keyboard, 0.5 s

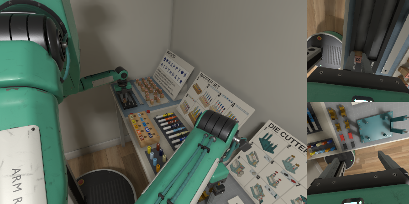R 137 474 263, 0 100 0, 34 0 -94, 110. L -201 711 1000, 0 100 1, 92 -1 38, 19. Base. Camera 740, 1 59 81, 100 -1 0

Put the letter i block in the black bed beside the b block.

L> r2 z15
